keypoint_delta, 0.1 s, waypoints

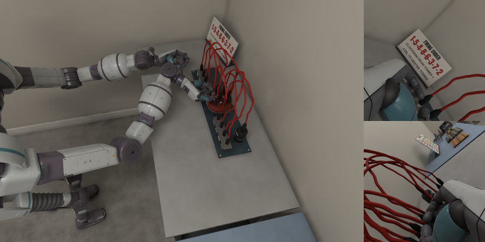R 162 888 729, 96 24 15, 12 14 -98, 0, tips 23 45 133, 27 70 136, 9 56 79. L 29 916 952, 88 24 -41, -39 -13 -91, 8, tips 24 -38 133, 26 -78 135, 9 -54 93. Base. Camera 1835, 0 85 53, 100 0 0

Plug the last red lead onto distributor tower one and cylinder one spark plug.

R497517499500501505501502496t503512494i502488493m500499500 L500501500499498497502500505t500500500i499500500m500500499 B500500500
